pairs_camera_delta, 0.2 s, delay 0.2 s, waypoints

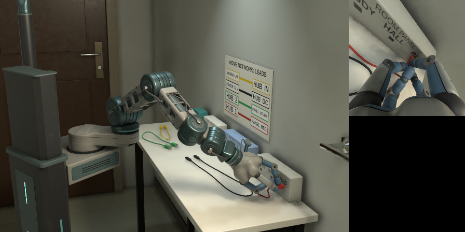R 322 233 1421, 77 59 26, 21 15 -97, 1, tips 0 -9 156, 22 0 158, 0 12 157, 12 0 137. Base. Camera 666, 0 -96 -28

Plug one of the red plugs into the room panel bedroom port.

position x=+0 y=+0 z=-1 rotation rx=+0.1 ry=+0.1 rz=-0.9 grip=-1 thumb thumb_x=+0 thumb_y=+2 thumb_z=+0 index index_x=-3 index_y=+0 index_z=-3 middle middle_x=+0 middle_y=-13 middle_z=-7 ring ring_x=+0 ring_y=+0 ring_z=+0 | base forward=+0 left=+0 turn_left=+0.1
